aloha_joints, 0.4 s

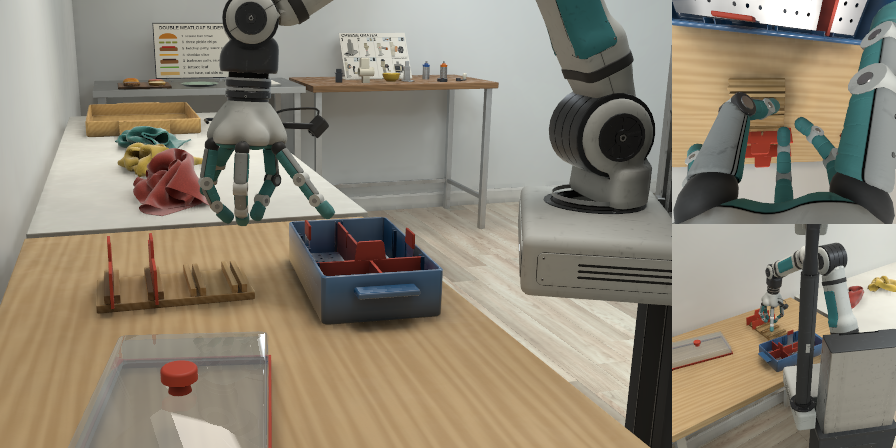R joints -22 16 105 5 56 -46, 532 211 1003, 3 8 -100, 42 90 9, 29, tips 0 -22 147, 111 -36 131, 13 18 146, -13 18 147, -112 -37 129. Torso joints 632. Base. Camera 196 1197 1262, 20 -94 -26, -98 -21 0
[-0.386, 0.275, 1.833, 0.081, 0.976, -0.796, 0.18, 0.000, -0.022, 0.147, 0.111, -0.036, 0.131, 0.013, 0.018, 0.146, -0.013, 0.018, 0.147, -0.112, -0.037, 0.129, 0.632, 0.000, 0.000, 0.000]

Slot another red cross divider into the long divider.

[-0.368, 0.414, 1.636, 0.054, 1.018, -0.494, 0.18, 0.000, -0.022, 0.146, 0.114, -0.037, 0.128, 0.014, 0.018, 0.146, -0.014, 0.018, 0.147, -0.113, -0.036, 0.129, 0.632, 0.000, 0.000, 0.000]
